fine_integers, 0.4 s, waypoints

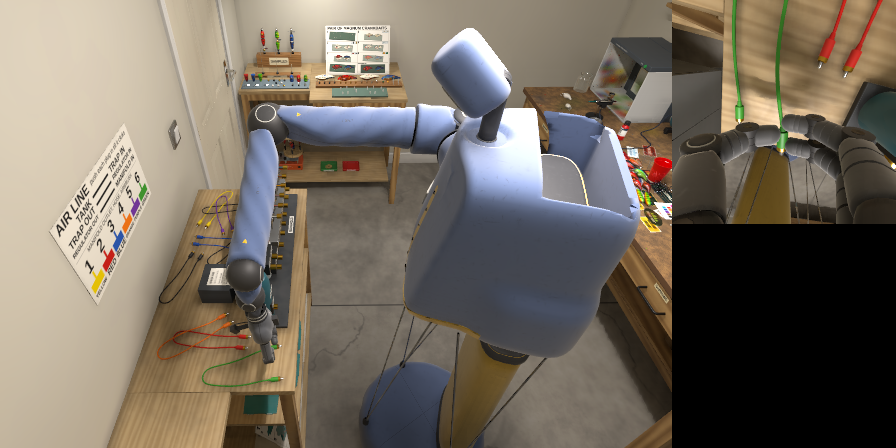R 529 260 912, -8 -4 -100, 45 -89 0, 3, tips 0 -16 158, 15 6 161, -15 12 160. Base. Camera 143 859 2076, 21 -70 -69, -96 -28 0
52935,26033,91208,30298,7263,-1408,275,0,-1583,15832,1517,648,16063,-1517,1236,16021,0,0,0

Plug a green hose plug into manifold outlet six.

52186,28510,96892,31352,-1704,-1461,0,0,212,14751,1517,-967,15101,-1517,-282,15140,-1,12,3
